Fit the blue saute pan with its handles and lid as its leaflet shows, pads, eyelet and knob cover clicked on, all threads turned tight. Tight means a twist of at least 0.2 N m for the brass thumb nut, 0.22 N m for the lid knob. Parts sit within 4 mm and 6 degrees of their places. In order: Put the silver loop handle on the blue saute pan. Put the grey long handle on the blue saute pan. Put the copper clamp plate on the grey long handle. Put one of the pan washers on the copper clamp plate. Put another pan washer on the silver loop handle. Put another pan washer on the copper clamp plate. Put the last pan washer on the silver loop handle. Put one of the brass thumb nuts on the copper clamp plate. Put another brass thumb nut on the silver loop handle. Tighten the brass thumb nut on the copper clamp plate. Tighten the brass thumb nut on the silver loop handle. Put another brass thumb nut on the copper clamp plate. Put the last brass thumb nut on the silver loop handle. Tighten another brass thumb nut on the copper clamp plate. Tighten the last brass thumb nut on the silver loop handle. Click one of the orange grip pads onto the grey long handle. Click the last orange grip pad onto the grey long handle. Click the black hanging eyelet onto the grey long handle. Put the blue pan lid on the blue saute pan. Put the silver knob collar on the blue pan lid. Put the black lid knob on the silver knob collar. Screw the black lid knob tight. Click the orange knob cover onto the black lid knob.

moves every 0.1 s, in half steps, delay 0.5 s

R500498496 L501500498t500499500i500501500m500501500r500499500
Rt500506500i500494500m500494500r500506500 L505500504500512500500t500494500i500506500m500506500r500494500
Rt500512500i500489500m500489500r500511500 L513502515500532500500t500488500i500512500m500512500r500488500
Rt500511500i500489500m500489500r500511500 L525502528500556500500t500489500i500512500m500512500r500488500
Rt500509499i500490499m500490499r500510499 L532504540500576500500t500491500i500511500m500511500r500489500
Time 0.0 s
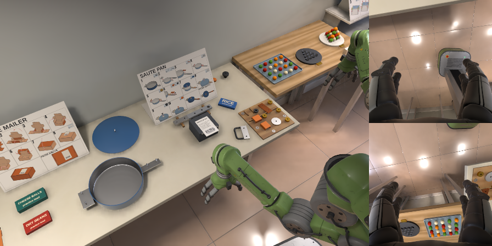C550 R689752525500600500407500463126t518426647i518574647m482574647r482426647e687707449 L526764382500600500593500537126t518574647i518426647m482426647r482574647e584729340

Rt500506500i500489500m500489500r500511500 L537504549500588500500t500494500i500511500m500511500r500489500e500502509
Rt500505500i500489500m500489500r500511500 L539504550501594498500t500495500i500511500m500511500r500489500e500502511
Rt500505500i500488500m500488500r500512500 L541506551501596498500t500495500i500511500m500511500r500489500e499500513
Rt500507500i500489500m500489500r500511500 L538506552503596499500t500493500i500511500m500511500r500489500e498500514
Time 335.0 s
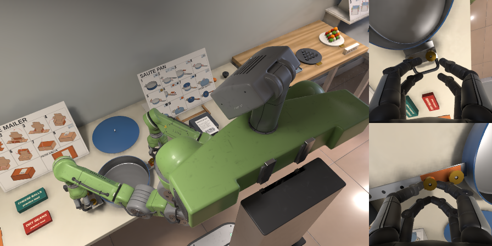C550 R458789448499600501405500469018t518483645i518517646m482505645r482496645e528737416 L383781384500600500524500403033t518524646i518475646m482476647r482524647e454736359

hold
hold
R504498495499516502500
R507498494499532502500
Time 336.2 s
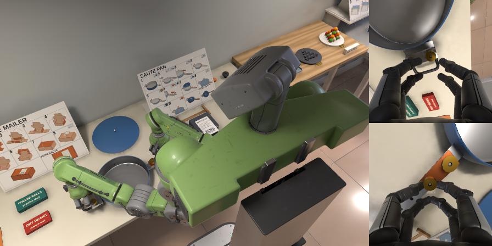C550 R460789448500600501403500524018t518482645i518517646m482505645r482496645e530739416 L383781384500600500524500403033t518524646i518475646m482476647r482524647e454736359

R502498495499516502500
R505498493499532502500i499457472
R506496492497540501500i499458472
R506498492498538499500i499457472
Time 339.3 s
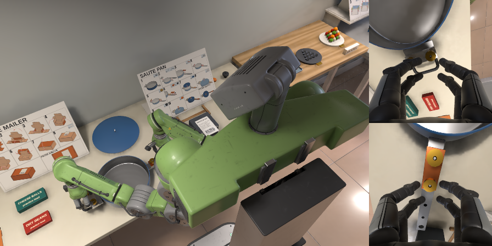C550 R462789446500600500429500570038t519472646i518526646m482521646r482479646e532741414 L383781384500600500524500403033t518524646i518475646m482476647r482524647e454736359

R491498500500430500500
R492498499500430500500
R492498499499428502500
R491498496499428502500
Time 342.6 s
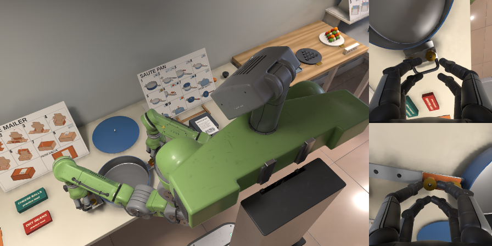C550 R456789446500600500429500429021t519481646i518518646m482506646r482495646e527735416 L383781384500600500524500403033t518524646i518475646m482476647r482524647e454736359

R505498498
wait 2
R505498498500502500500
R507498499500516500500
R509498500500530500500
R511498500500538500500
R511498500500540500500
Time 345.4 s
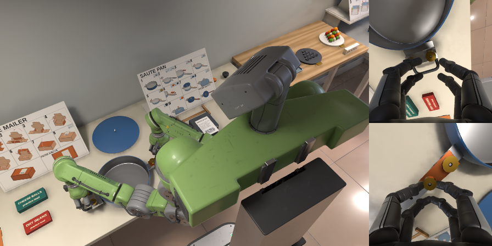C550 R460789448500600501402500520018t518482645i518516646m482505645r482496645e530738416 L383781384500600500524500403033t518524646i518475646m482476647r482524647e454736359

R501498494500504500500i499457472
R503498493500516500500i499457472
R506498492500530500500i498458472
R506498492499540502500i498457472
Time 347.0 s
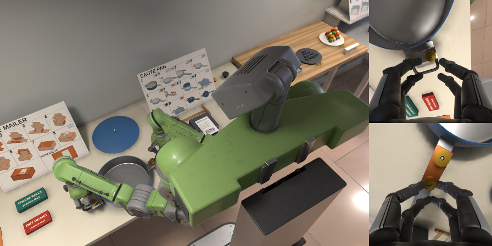C550 R462789448500600501414500551018t518482645i518516646m482505645r482496645e531740415 L383781384500600500524500403033t518524646i518475646m482476647r482524647e454736359

Ri498457472
Ri498457472
Rt500523489i498466481m500468478r500533477
Rt500508497i499487495m500488494r500512494
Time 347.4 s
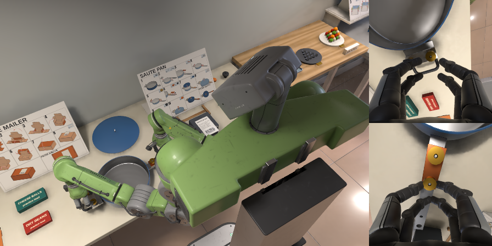C550 R463789447500600501428500569018t518482645i518516646m482505645r482496645e532741415 L383781384500600500524500403033t518524646i518475646m482476647r482524647e454736359

Rt500499500i500500501m500500501r500499500
Rt500499500i500501500m500501500
R500498496t500499500i500501500m500501500r500499500
Rt500499499i500502499m500502499r500499499
Rt501496500i500505500m500507500r500494500
Rt501493500i500507500m500514500r500486500
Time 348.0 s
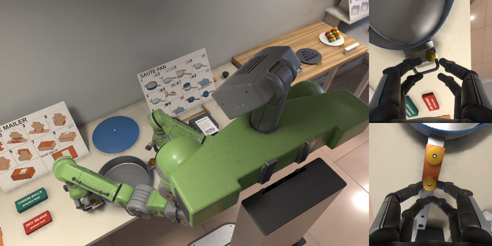C550 R463789447500600501429500570020t518481646i518517646m482506646r482496646e532740415 L383781384500600500524500403033t518524646i518475646m482476647r482524647e454736359

Rt501493501m500514501r500484501
Rt500497501i500502500
R503498499499496502500t500502500i500499500
R499498502499472502500t500504500m500502500
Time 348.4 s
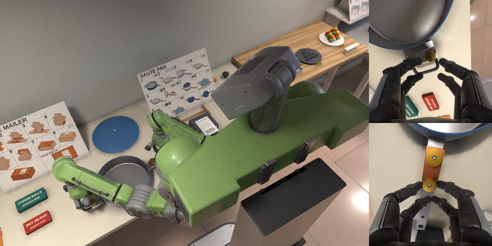C550 R462789446500600501429500570026t518478646i518519646m482509646r482493646e532740415 L383781384500600500524500403033t518524646i518475646m482476647r482524647e454736359

R496498505500446500500t500504500i500499500
R493498506500432500500m500501500
R491496505500428500500
R492496503500428500500
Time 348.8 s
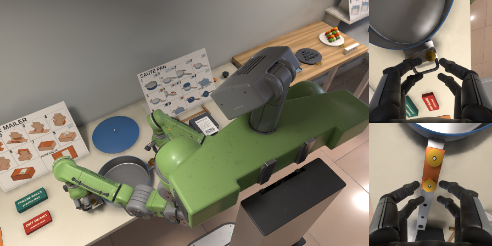C550 R462789446500600500429500570038t519471647i518525646m482522647r482478647e532740415 L383781384500600500524500403033t518524646i518475646m482476647r482524647e454736359

R491498500500428500500
R492498499500428500500
R492498499502428501500
R491498496501428503500
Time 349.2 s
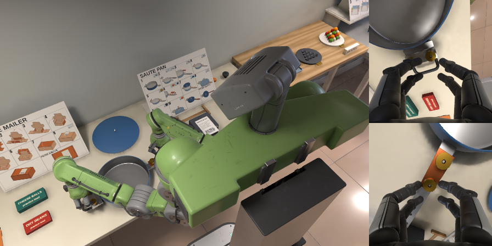C550 R461789447500600500407500538032t519476646i518524646m482524647r482476647e531739415 L383781384500600500524500403033t518524646i518475646m482476647r482524647e454736359

R492500494500428500500
R492498494500428500500
R495500491500434500500
R497500492500458500500i500503501
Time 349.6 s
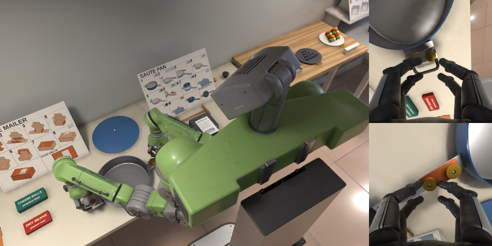C550 R458789447500600500401500486032t519476646i518524646m482524647r482476647e529737416 L383781384500600500524500403033t518524646i518475646m482476647r482524647e454736359

R500500496500484500500
Ri500504501
Ri500505501
Rt500502500i500500501m500497500r500503500
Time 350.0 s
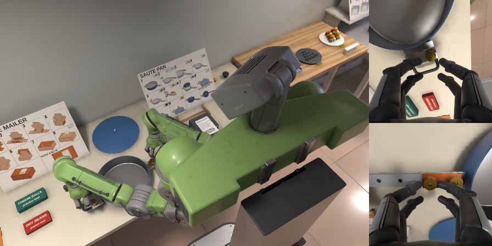C550 R456789447500600500421500438030t519476646i518522646m482524647r482476647e527735416 L383781384500600500524500403033t518524646i518475646m482476647r482524647e454736359

R503500497t500505500i500497501m500495500r500505500
R506500496r500505500
Rt500505500i500496500m500495500r500505500
Rt500499500i500501500m500495500r500506500
Rt500499500m500495500
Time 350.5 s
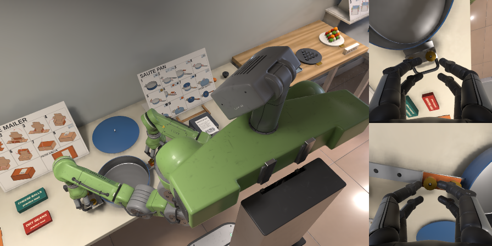C550 R456789446500600500430500429029t519476646i518521646m482524647r482476647e527735416 L383781384500600500524500403033t518524646i518475646m482476647r482524647e454736359

Rm500495500r500506500
Rm500495500r500506500
Rm500495500r500506500
R503500499m500495500r500506500
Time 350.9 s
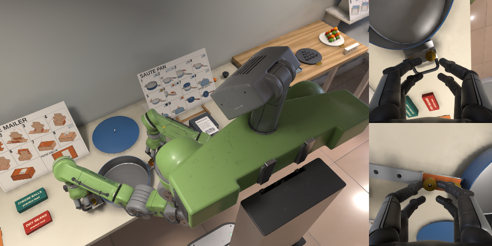C550 R456789446500600500430500429024t519479647i518519647m482518647r482482647e527735416 L383781384500600500524500403033t518524646i518475646m482476647r482524647e454736359

R503500499500502500500m500495500r500506500
R504500500500516500500m500495500
R505500502500530500500t500502499i500498499m500498499r500502499
R507498505502538501500t500514495i500481493m500482491r500518490
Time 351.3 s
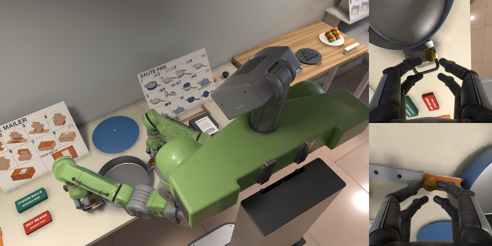C550 R456789446500600500429500429026t519478647i518520647m482512647r482489647e527735416 L383781384500600500524500403033t518524646i518475646m482476647r482524647e454736359

R507498505502540501500t500526488i500466482m500467478r500533477
R507498505500540500500t500532483i500456472m500459468r500541466
R509498504500540500500t500528485i500461476m500463472r500537471
R509498504500540500500t500530484i500458473m500461469r500540468
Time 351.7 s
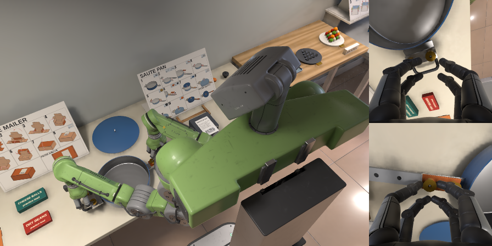C550 R456789446500600500424499434025t519478647i518519647m482508647r482494647e527735416 L383781384500600500524500403033t518524646i518475646m482476647r482524647e454736359

R508496501500538500500
R506496501500524500500
Rt500527486i500461476m500464473r500537472
Rt500521490i500468483m500471480r500530479
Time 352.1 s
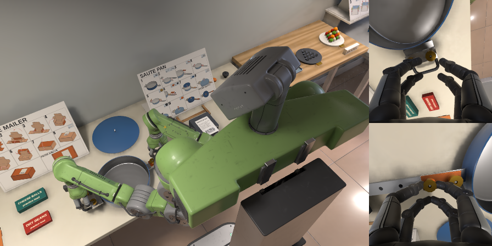C550 R457789447500600500409500458018t519482646i518516646m482505645r482496645e528736416 L383781384500600500524500403033t518524646i518475646m482476647r482524647e454736359

Rt500515494i500477490m500479488r500522487
R504498502500504500500t500513495i500480491m500481490r500519489
R506498501500516500500
R508498501500530500500t500515494i500477490m500479488r500522487
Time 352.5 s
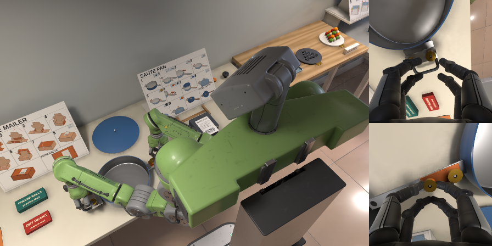C550 R458789447500600500402500479018t519482645i518517646m482505645r482496645e529737416 L383781384500600500524500403033t518524646i518475646m482476647r482524647e454736359

R508498501500538500500t500518492i500472486m500475484r500526483
R509498500500540500500t500521490i500468483m500471481r500530480
R509498500500540500500t500525488i500465480m500467477r500534476
R509498500500538500500t500527486i500461476m500464473r500537472
R507498499500524500500t500522490i500468483m500470481r500531480
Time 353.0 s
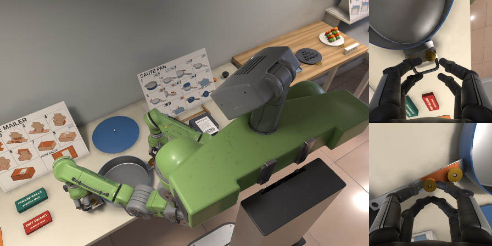C550 R458789447500600500401500484019t519482646i518517646m482506645r482496646e529737416 L383781384500600500524500403033t518524646i518475646m482476647r482524647e454736359

Rt500515494i500477490m500478488r500522487
Rt500513495i500480491m500481490r500519489
hold
R504498500500502500500r500520489
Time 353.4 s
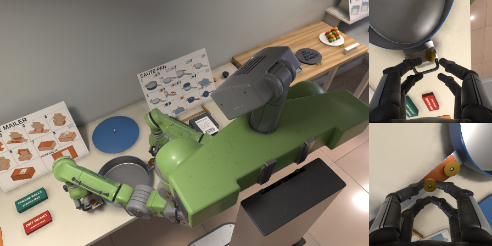C550 R460789447500600500401500512019t519482646i518517646m482506645r482496645e530738416 L383781384500600500524500403033t518524646i518475646m482476647r482524647e454736359

R507498499500516500500
R509498500500532500500
R510498498500540500500t500516493i500474488m500477486r500524485
R510498498500538500500t499520491i500470485m500473483r500528482
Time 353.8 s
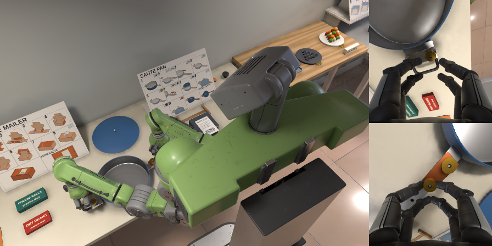C550 R460789447500600500402500522019t519482646i518517646m482506645r482496646e530739415 L383781384500600500524500403033t518524646i518475646m482476647r482524647e454736359

R508498497500524500500t499523489i500466482m500469479r500532478
Rt500526487i500463478m500466475r500535474
Rt500528485i500459474m500462471r500538470
Rt501529484i500458472m500461469r500540468
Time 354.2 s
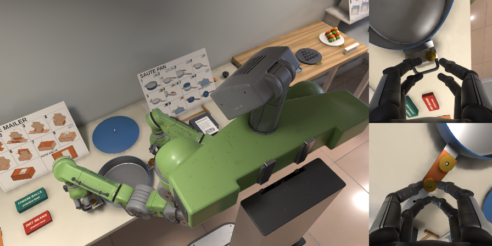C550 R461789447500600500407500537019t519482646i518517646m482506645r482496646e531739415 L383781384500600500524500403033t518524646i518475646m482476647r482524647e454736359

R504498500500502500500t500529484
R505498498500514500500
R508496497500528500500
R508496497500534500500
